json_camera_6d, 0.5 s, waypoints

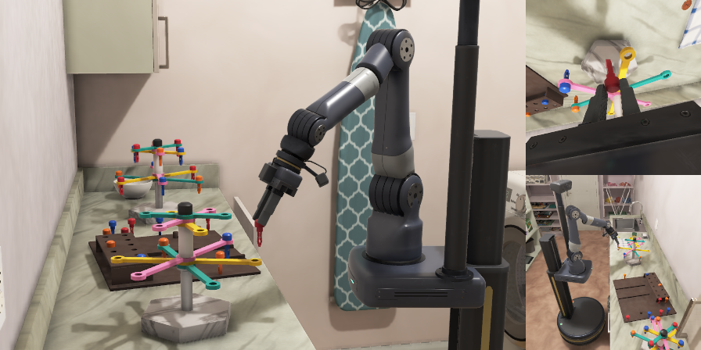R -4 94 1593, -45 89 0, 33 16 -93, 21. Base. Camera 633, 0 -98 -19
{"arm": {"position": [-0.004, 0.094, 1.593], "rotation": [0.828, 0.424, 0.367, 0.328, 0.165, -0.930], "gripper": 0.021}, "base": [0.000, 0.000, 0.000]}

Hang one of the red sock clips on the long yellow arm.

{"arm": {"position": [-0.013, 0.112, 1.552], "rotation": [0.822, 0.419, 0.384, 0.352, 0.155, -0.923], "gripper": 0.000}, "base": [0.000, 0.000, 0.000]}
